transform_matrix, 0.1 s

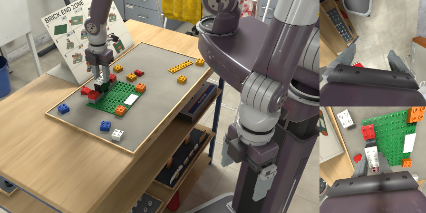R 358 -484 86, 0 -1 -100, -58 82 -1, 33. L 317 265 259, 0 0 -100, 0 100 0, 94. Base. Camera 713 592 832, -39 -68 -62, -87 49 1
right matrix: -0.818 -0.576 0.002 0.358 -0.576 0.818 -0.005 -0.484 0.002 -0.005 -1.000 0.086; gripper: 0.033
left matrix: -1.000 0.000 -0.001 0.317 0.000 1.000 0.000 0.265 0.001 0.000 -1.000 0.259; gripper: 0.094
base: 0.000 0.000 0.000

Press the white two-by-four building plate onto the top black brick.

right matrix: -0.818 -0.576 0.001 0.358 -0.576 0.817 -0.005 -0.484 0.002 -0.004 -1.000 0.086; gripper: 0.046
